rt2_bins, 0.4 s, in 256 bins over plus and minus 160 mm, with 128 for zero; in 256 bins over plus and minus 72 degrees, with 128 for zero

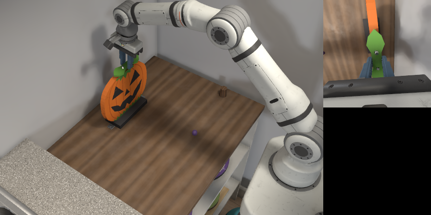R 738 -79 246, 9 -2 -100, 99 -12 9, 22. Base. Camera 106 820 1168, 32 -60 -73, -88 -48 0

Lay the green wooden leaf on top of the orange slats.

0 129 127 125 129 136 128 169 128 128 128
